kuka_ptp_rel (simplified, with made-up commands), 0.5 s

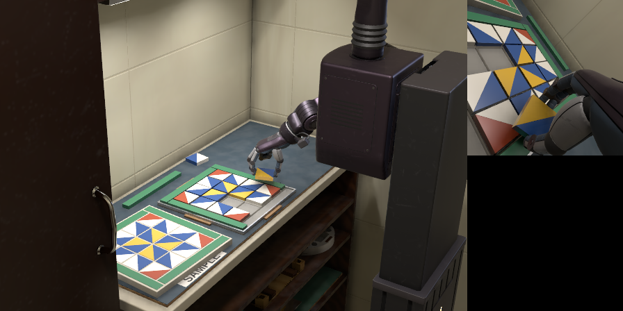R joints 17 71 -52 118 32 -33 36, 405 -237 63, 8 4 -100, 90 43 9, 43, tips 13 11 104, 20 66 105, 5 66 105, -8 36 48, -18 35 43. Torso joints 752. Base. Camera -460 1261 933, 49 -76 -43, -84 -55 1

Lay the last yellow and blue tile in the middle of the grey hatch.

PTP_REL {A1 -2.24, A2 -28.37, A3 2.74, A4 3.94, A5 -28.01, A6 -34.74, A7 17.19}
GRIP(28.0)
SET_thumb({thumb_x 0.2, thumb_y -2.1, thumb_z 0.8})
SET_index({index_x 0.2, index_y 1.6, index_z 1.0})
SET_middle({middle_x -0.5, middle_y 2.2, middle_z 0.8})
SET_ring({ring_x 0.1, ring_y 1.2, ring_z -1.1})
